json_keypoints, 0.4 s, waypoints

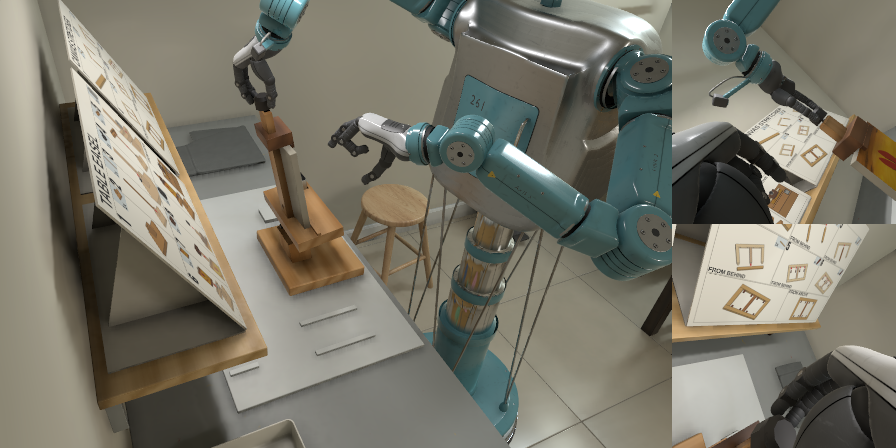R 524 -247 460, -19 3 -98, 32 -94 -10, 36, tips 15 20 124, 21 71 125, 3 72 125. L 478 7 437, 26 -51 -82, -37 73 -58, 48, tips 15 -4 124, 15 -89 125, 6 -44 74. Camera 957 651 895, -46 -65 -60, -84 55 5
{"right": {"points": [547.0, -251.1, 577.5, 514.8, -220.4, 462.5, 532.9, -273.4, 457.1], "thumb": [14.6, 20.1, 124.4], "index": [21.4, 70.7, 125.3], "middle": [3.4, 72.2, 125.5]}, "left": {"points": [446.7, 68.6, 535.2, 465.4, 31.6, 417.7, 490.4, -17.7, 456.6], "thumb": [15.4, -3.7, 124.3], "index": [15.4, -89.0, 125.5], "middle": [6.2, -43.7, 74.4]}}

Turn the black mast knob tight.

{"right": {"points": [544.7, -249.3, 577.3, 492.5, -234.2, 465.9, 550.0, -254.5, 453.6], "thumb": [14.6, 18.1, 124.4], "index": [21.4, 74.6, 125.2], "middle": [4.4, 75.5, 125.5]}, "left": {"points": [447.2, 68.5, 534.9, 466.0, 31.4, 417.5, 490.9, -17.6, 456.1], "thumb": [15.4, -3.8, 124.3], "index": [16.1, -88.9, 125.5], "middle": [6.3, -43.7, 75.1]}}
